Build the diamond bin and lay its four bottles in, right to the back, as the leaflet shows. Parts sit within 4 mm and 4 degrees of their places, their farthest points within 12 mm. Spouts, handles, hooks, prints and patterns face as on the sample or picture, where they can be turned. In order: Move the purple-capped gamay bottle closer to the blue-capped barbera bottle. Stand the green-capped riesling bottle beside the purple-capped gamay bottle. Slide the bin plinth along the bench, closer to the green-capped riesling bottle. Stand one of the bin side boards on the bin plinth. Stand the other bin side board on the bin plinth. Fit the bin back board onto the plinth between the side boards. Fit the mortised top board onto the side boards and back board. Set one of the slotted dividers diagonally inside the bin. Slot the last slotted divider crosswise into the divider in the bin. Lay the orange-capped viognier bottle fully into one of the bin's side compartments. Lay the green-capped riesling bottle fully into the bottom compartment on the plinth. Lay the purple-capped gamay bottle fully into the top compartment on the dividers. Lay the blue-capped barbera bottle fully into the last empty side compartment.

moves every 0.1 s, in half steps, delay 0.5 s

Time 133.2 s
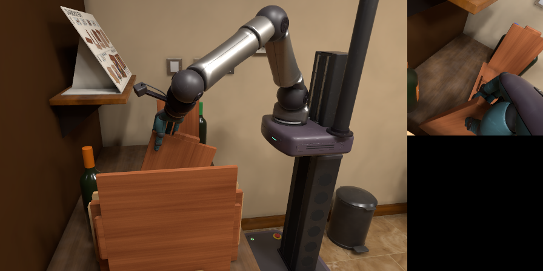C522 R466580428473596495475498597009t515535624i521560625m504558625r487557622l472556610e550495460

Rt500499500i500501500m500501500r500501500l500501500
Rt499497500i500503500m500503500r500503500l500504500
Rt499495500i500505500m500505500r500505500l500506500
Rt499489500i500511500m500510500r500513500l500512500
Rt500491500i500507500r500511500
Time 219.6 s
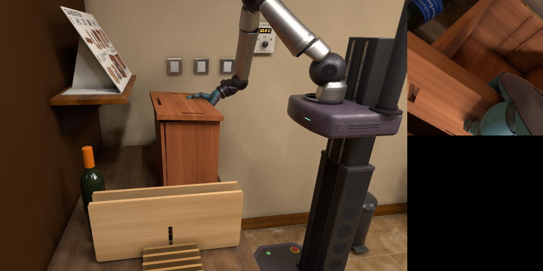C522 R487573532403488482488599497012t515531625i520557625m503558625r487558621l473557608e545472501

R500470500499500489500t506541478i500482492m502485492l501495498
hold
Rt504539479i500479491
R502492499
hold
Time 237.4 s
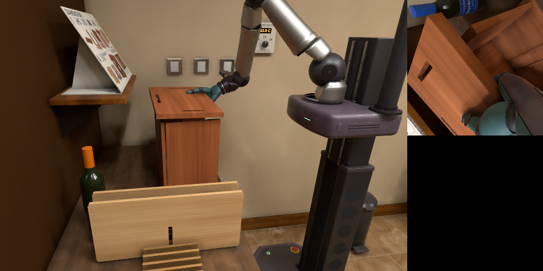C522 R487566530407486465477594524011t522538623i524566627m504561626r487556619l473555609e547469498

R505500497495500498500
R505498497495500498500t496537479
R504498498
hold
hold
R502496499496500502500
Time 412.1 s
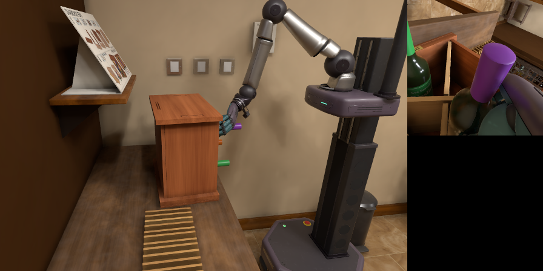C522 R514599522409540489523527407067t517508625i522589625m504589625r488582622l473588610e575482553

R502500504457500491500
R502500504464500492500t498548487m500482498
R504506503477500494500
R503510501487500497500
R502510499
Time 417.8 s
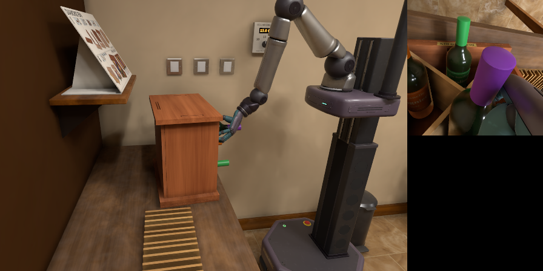C522 R514600521403518513510587452071t515503624i521589625m504590625r487587621l473582611e578479514

R503496501492500497500t504550487i499469496m501484498r500498500l499502498
R503492501484500495500r501493500
R503490501471500492500
R503488501462498492500
R502488504455498492500
R502488504452498489500
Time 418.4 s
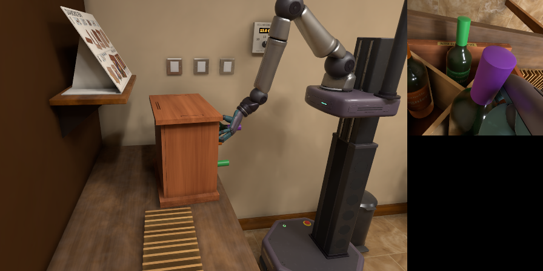C522 R514600521403518513510587452067t515507624i521589625m503589625r487583621l473582611e578479514

R500490504452500489500
R500490504452500489500e495510608
R500492504450500490500e494518602
R500492504450498490500
R500494504449498488500
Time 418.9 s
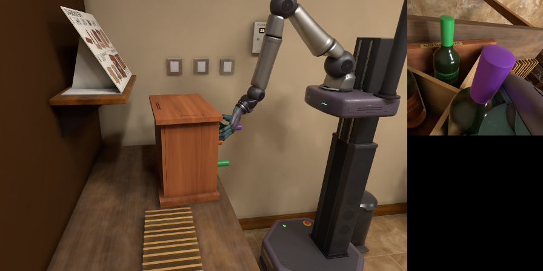C522 R514599521404526507515573434067t517508625i522590625m504590625r488582622l473584609e577477528

R500494504450498490500t500548486m500483497r500494499
R502496504451500487500
R502496504452500489500
R502496504452500489500t499549486r501496500
R502498504452498489500
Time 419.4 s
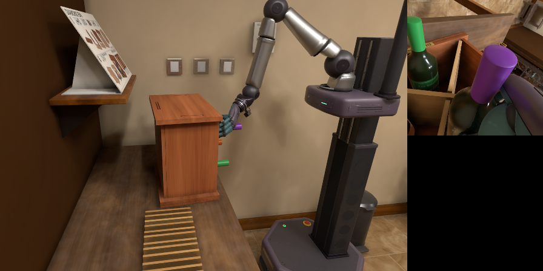C522 R514599521406535496520544413067t518508625i522590625m504590625r488582622l473584609e576479549

R502498504452498489500
R501500502452498491500
R503498501457498491500
R503500501464498492500t498549486
R504506500475498495500
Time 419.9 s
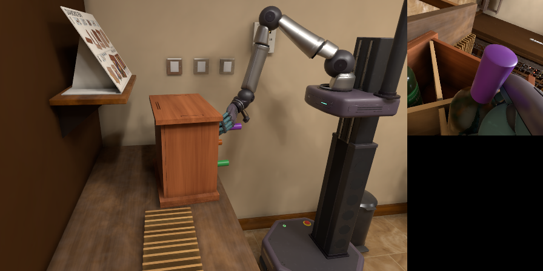C522 R514599522410539482523509403067t518508625i522590625m504589625r487581622l473584609e575487563

R504512500
R504510498
hold
Rm501483498r501493499
hold
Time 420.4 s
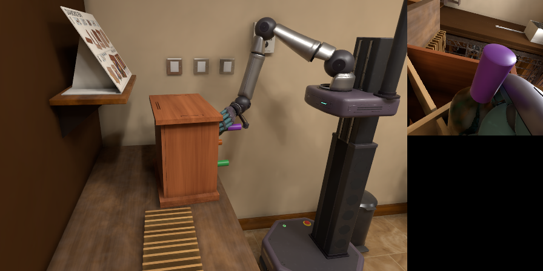C522 R514599522413538470523477405067t518507625i522589625m504589625r487581622l473584609e573497571

hold
R504502498501500502500
R504500500499500503500t501538493i500476498m501487499r501496500
Rt500513499i500492500m500496499r500499500
Rt500499500i500501500m500501500r500501500l500501500
Rt500497500i499503500m500503500r500503500l500503500
Rt500496500i500505500m500505500r500505500
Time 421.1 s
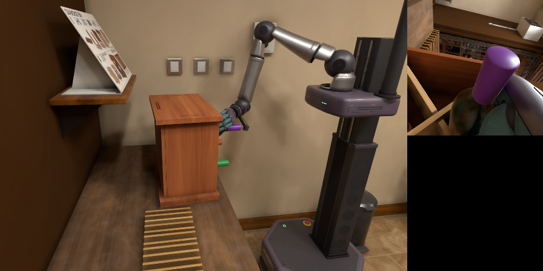C522 R514600522413537468522473406067t514507624i521589625m503589625r486582622l473584609e572501573

Rt501484499i500512500m500515500r501516500l500512497
Rt501488499i500509500m500511499r501515500
Rt501494500i500503500m501503500
Rt500502500i500497500m501496500l500504498
Rt500503501
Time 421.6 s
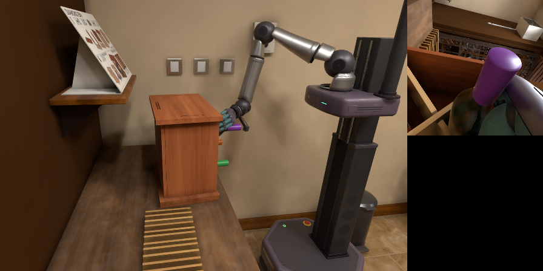C522 R514600522412536468522473406072t514504624i521591625m503591626r486583622l473585609e572501574

hold
hold
R504498500r500499500
R522498504t500506501i500497501m500499500
R544496511t500504500i500497500m500496500r500496500l499499500
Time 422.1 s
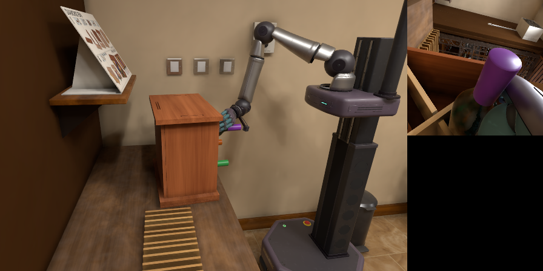C522 R515600522412536468523473406093t515492624i521599626m504601626r487599622l473597606e572501574

R573496519499500503500t500508502i500495501m500498500r500497500
R592498522498502505500t501521501i500489501m500494500r500495500l499497501
R605502525499502507500t500500499i500497500r500496500l500499501
R610502526499502507500t500500498i500495499m500495500r500496500l500496501e527512547
R613502527500502509500t500497498i500502499m500495500r500495500e528516551
R610504529498502510500t500504499i500499499m500495500l500495501e526524550
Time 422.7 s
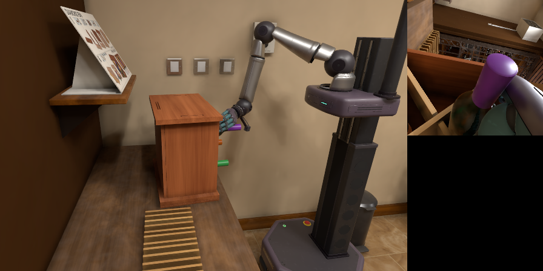C522 R517600523412536468523473406084t515498625i521596626m504598626r487598622l473597606e573501574

R588516540497502513500t500502500i500497500m500495500r500495500e521544550
R558530551496502513500t500503500m500495500r500495500l499497500
R519532549497502513500i500495500m500496500r500495500
R490526537498502510500t500507500m500498500
R467514515499502507500t501522497i500489499m500494499
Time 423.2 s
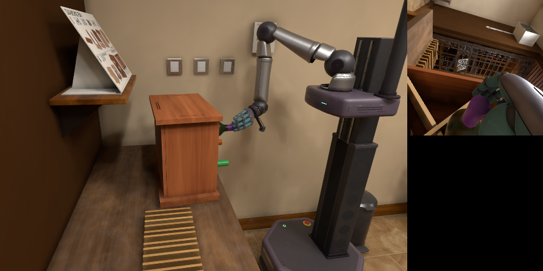C522 R538600528410532469523473406069t515505625i521588626m504590626r487591622l473589609e578501583

R457506500t500506500i500497500m500497500
R452500489t500494500i500502500m500501500
R442500487
R446500487i500503500
R456498489m499502501
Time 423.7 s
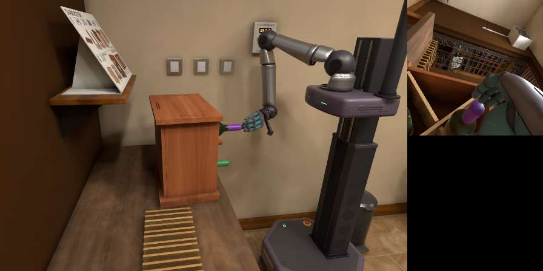C522 R549605537407523470523474406058t515511625i521584625m504584626r487584622l472585609e581510591

R471498492
Rr500498500
hold
hold
Rm499502501
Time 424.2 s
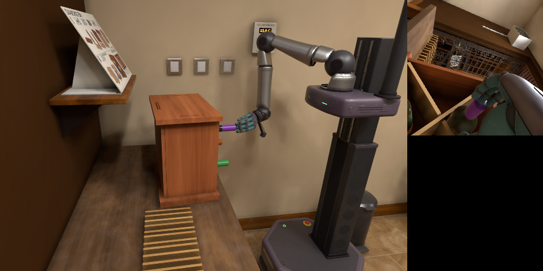C522 R540606536407521470524474407056t515512625i521583625m504582625r487584622l472585609e579512589

R492498497
hold
Rr501499500
R494498497
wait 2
R510492497t500499500i500501500m499504502r500501500l500502500
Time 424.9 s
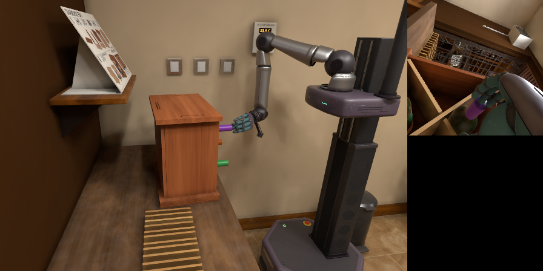C522 R537606535407521470524474407057t515511625i521583625m504583625r487583621l472585609e578512588

R524484494t500494500i500506500m499509501r500506500l500506500
R538474482502500495500m499510501r500507500
R546470472503498492500t500495500i500505500m500505499l500504499
R543470466503498489500t500495500i500504500m501502499r500505500l500503499
R533476472503498492500m501500499
R519484481502498495500
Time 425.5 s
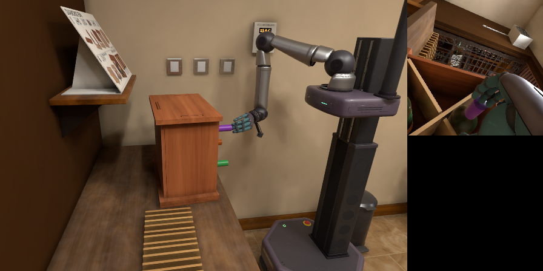C522 R537605535407521470524474406061t515509625i521585625m503587626r488585621l472588609e578511588

hold
hold
hold
B500499500
B498491500
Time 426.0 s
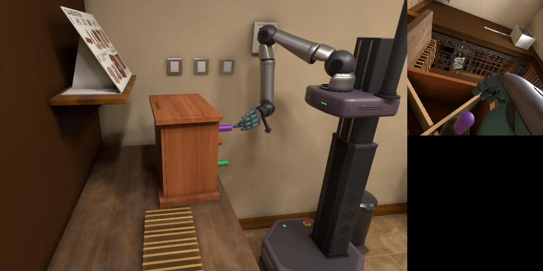C522 R544600530408527470523474406074t515502625i521591625m504592625r488592622l472594608e579504586

B494476500
B490461500
R503498510 B488452500
B489453500
B491463500
B495480500
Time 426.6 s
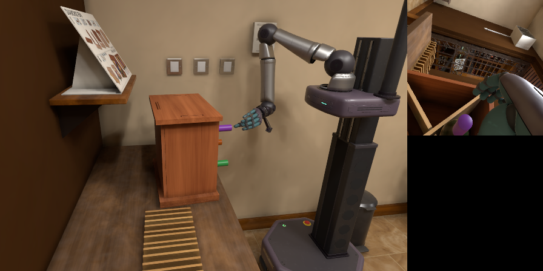C522 R545600530409528470524474406075t515502625i521591625m504592625r488593622l472594608e579503587

hold
hold
hold
hold
hold
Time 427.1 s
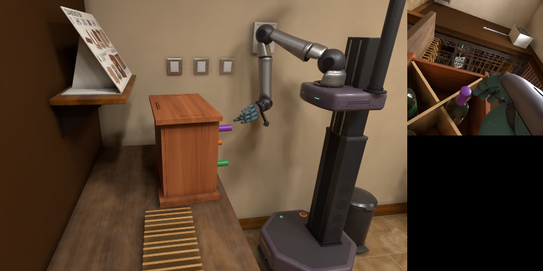C522 R547600553409527469524474406075t515502625i521591625m504592625r488593622l472594608e581503609

hold
hold
hold
R491496509498506496500i500501500
R479494520495510491500t500498500i500502500m500502500r500502500l500502499
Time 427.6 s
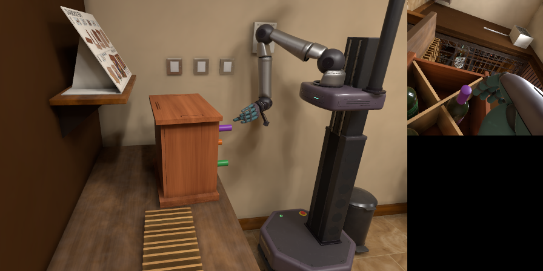C522 R547600553409528470524474406075t515502625i521591625m504592625r488593622l472594608e581503610

R458490535491520482500
R443488547488526477500t500498500i500503500m500503500r500502500l500502499
R432486555485530472500i500502500
R429484559486532469500t500498500i500503500m500502500r500502500l500502499
R427484560486534469500
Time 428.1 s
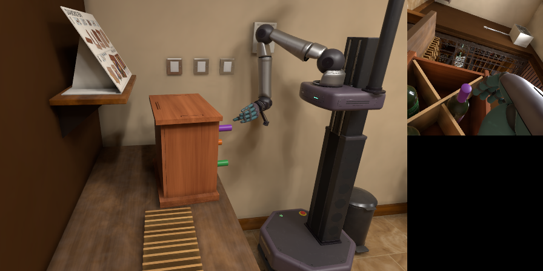C522 R546600554409528471522473406075t515502625i521592625m504592625r488593622l472594608e581503610

R426484561486534469500t500497500i500502500m500502500r500503500l500502499
R426484561486534469500t500498500m500502500l500501500
R424484562484534470500t500498500i500502500m500502500r500502500l500501500
R424484562484536470500i500501500m500502500l500501500
R424482562484536470500t500499500i500501500m500502500r500502500
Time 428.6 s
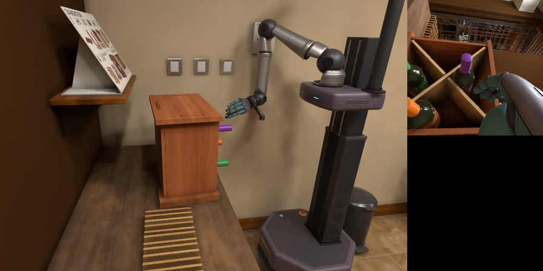C522 R533598566411543485498463407082t515498625i521596626m504595625r488596622l472597606e584497610

R427482558484534470500t500499500
R427484556485534472500t500499500i500501500m500501500l500502499
R430486552484534472500t500499500e503484489
R432486547482536473500t500499500i500501500m500501500r500501500
R433486541478536475500
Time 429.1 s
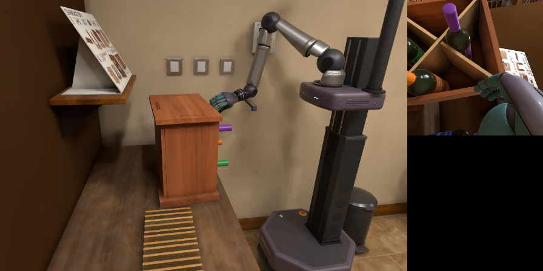C522 R517596579421562500466457416088t515495624i521598625m504598625r488598622l472598606e586489607

R438486537477536478500t500499500i500501500m500502500r500502500l500501499
R440486531477536478500
R444488527476536481500t500499500i500501500l500502499
R446488521475536482500m500501500
R450490517474536484500t500499500i500501500m500501500r500501500
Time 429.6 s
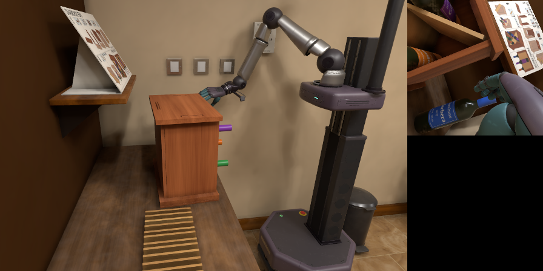C522 R501594592439579509436458436091t515494624i521600625m504600625r488600622l472600605e587484603

R454490510472536485500
R457490504473538487500
R459492503471538488500
R460492501472538490500
R460492501472536490500
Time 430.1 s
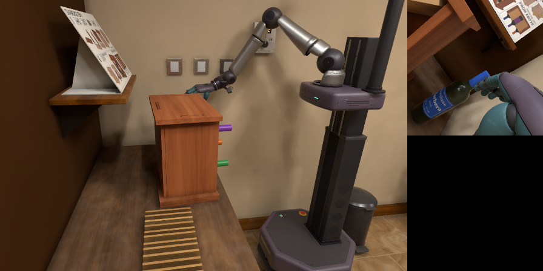C522 R490592597453588508418460460094t515492624i521601625m504601625r488602622l472601604e586484602

R462490500472536490500
R462490500472536490500
R462492500470536491500
R460494501472536490500
R461494502471538488500
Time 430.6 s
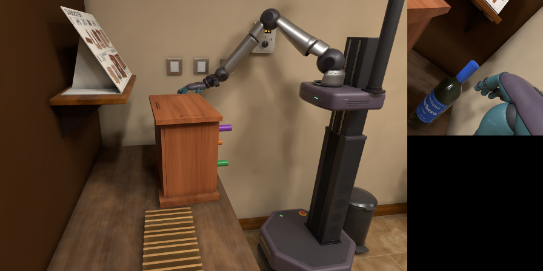C522 R480591598464593500407464495095t515492624i521602625m504602625r488602622l472602604e583486599

R462492500471538488500
R462492501472538490500
R462492501472536490500
R462494501472536490500
R462494501472536490500
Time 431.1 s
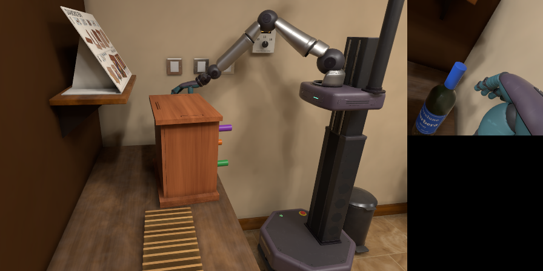C522 R472590598470595488407474527095t515492624i521602625m504602625r488602622l472602604e578488593

R464494500475534491500
R473494500478528493500
R479494499484520495500
R491496500491512496500
hold
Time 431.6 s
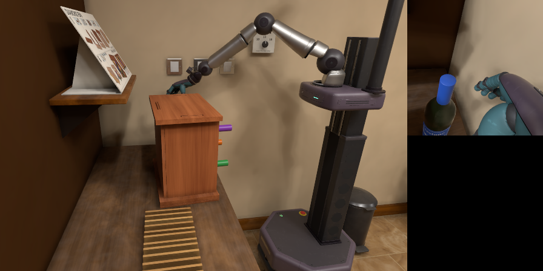C522 R464589598473593477416488553095t515492624i521602625m504602625r488602622l472602604e574491586

R500498500500502500500
R502498499
hold
hold
R497514495
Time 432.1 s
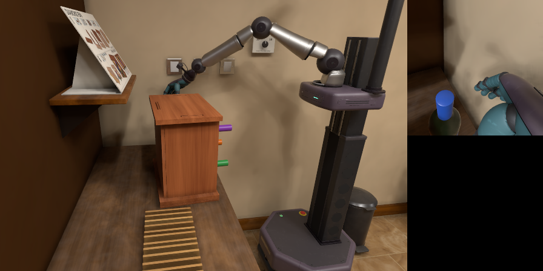C522 R459588598473591470426500567095t515492624i521602625m504602625r488602622l472602604e570496581

R492534488
R485562479
R479578473
R476586472
R476586472
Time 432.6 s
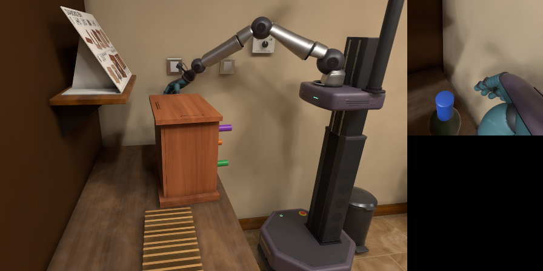C522 R459588598473591470426500567095t515492624i521602625m504602625r488602622l472602604e570496581

R479580473
R483574475
R485558479
R489544483
R495524491
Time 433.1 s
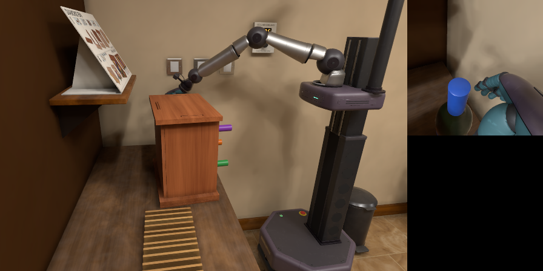C522 R455602593473591470426500567095t515492624i521602625m504602625r488602622l472602604e565507578

hold
hold
Rt500505500i500495500m500495500r500495500l500496502
hold
Rt500504500i500496500m500495500
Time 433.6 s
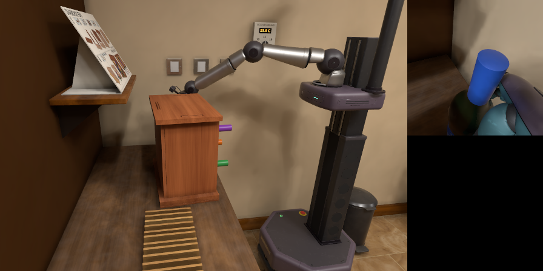C522 R451616589473591470426500567095t515492624i521602625m504602625r488602622l472602604e562522574

Rt500504500i500496500m500495500r500495500l500498501
Rt500505500i500496500m500495500l500498501
Ri500496500m500495500r500495500l500498501
Rt500504500i500496500m500495500r500495500l500496502
Rt500504500i500496500m500495500r500495500l500496502
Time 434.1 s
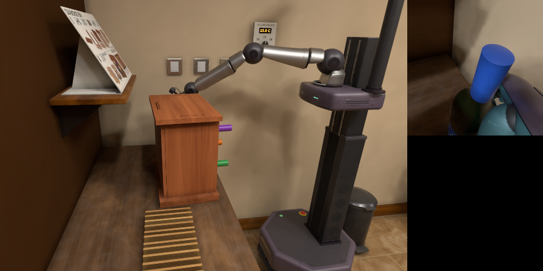C522 R450616588473591470426500567086t515496624i521597626m504598625r488598622l472598606e561524574

Rt500504500i500501500m501500500r500495500l500496502
Rt500504500m500501500r500495500l500496501
Rt500504500r500495500l500495501
Rt500499500r499500500l500495501
Rt501517500i499491501m500494500r500502500l500500501
Rt502535495i499480500m500489499r500502500
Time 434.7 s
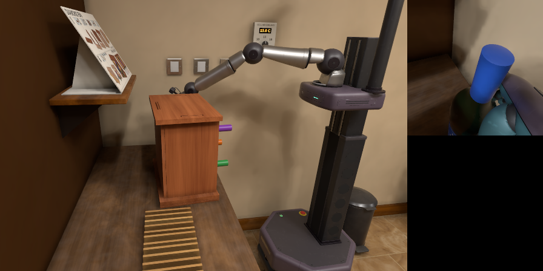C522 R450616588473591470426500567073t515503624i521591625m504591625r488590622l472594608e561524574

R502496499t504549487i499473498m500485498
R501484502
R501470502t504548486i499472497m501483498r500498500l500498500
R499456503
R498446501l500499500
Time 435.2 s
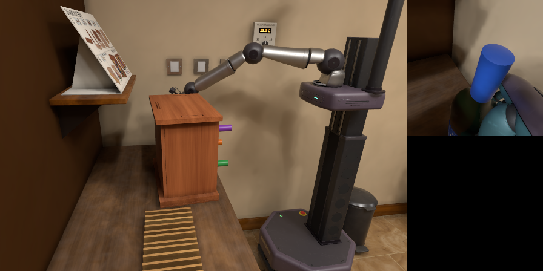C522 R451616588473591470426500567069t515508625i521591626m504591625r488587622l473589609e561524573

R500452500r500493500
R504464500
hold
hold
hold
hold
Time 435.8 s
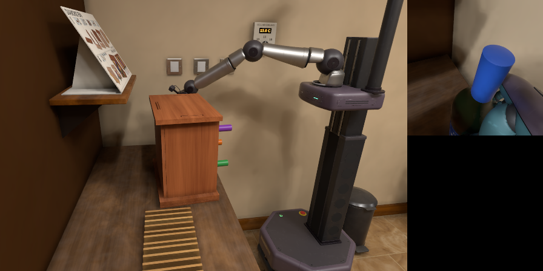C522 R450613588473591470426500567067t514510625i521592625m503592625r487587622l473587609e562520573

hold
hold
R503488501
hold
R503488501
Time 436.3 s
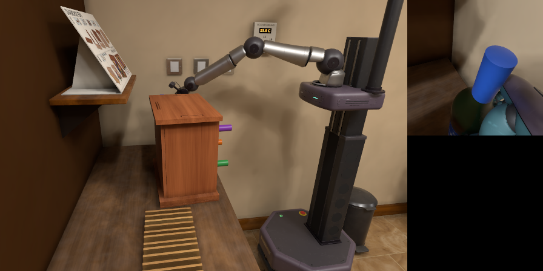C522 R450610588473591470426500567067t514510625i521592625m503592625r487585622l473587609e562517573

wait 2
R520478499503496496500
R538466496506490490500
R566446493509482482500
R586434492511476474500
R600424489513470469500
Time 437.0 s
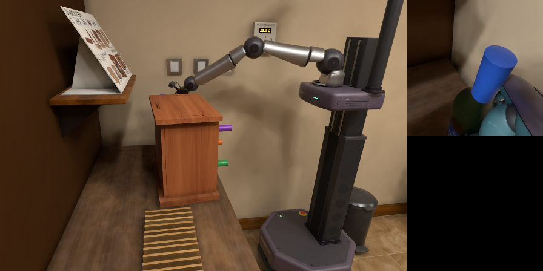C522 R450609588473591470426500567067t514510625i521592625m503592625r487585622l473587609e562517574

R605420486515468468500t506547486i500471498r500497499
R609418484516468465500
R609420484516468465500e549410508
R609420484516468465500r501500500
R609420484516468465500
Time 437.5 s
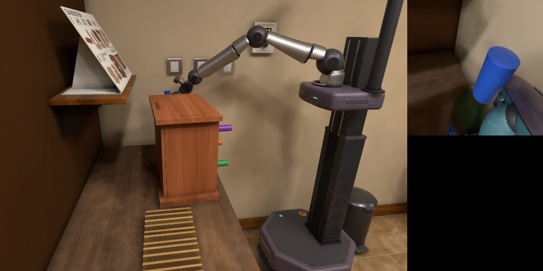C522 R461602587486595472420505559067t514510625i521592625m503592625r487585622l473587609e565505575

R605422482518466466500
R602428479518466466500i498470497m500481497r500497500
R597434475522466468500
R591440471525466469500
R585444465526466473500t502546486r501500500
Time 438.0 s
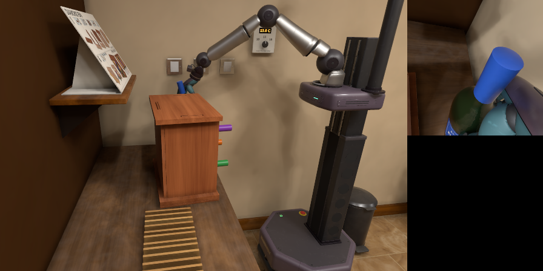C522 R484588585514598483411520541067t516510625i522592625m504592625r487584621l473587609e575484577

R580450463529466474500
R571456459531466477500
R565462455533464481500t501546486r500498500
R555468454533464485500
R549474452534464487500
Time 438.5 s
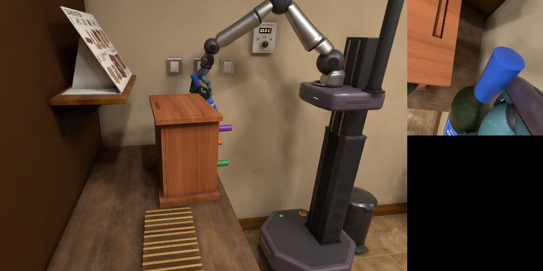C522 R505575580536593503409535523067t517510625i521593625m504592625r487584621l473587609e586469573

R543478448535466489500t500545486
R538484447536466491500
R535486446537466492500
R532488445537464494500
R533490447537464494500t499545486i499469497r501499500
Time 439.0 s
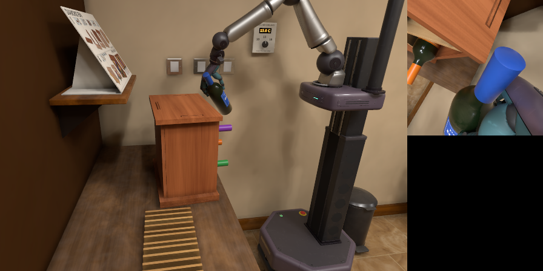C522 R519567572544584532410543509067t518511625i522593625m504592625r487584622l473587609e594461562

R531490448537464497500
R533490447537464497500
R533490447537464497500
R534490449538466496500t497545486r500497500
R535492450538466496500
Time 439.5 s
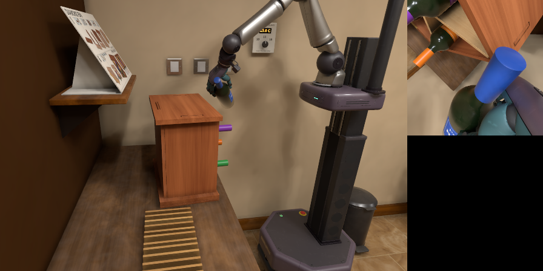C522 R526565562536571561412547497067t518511625i522593625m504592625r487584622l473587609e599459551

R535492450538466496500
R532492454536466495500r500499500
R524492467528476497500
hold
hold
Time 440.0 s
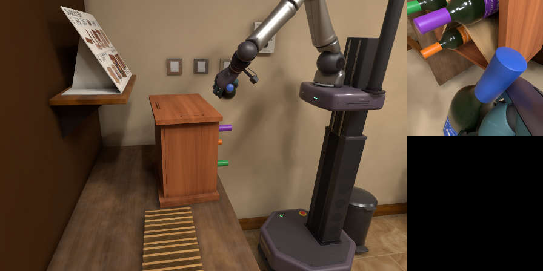C522 R532563552518552583415551486067t518511625i524593625m505592625r488584622l473587609e603458541

hold
hold
R503494501505500502500
R509494491512494501500
R518494477522482500500t497545486i496468497m500481497r501498500e499508480
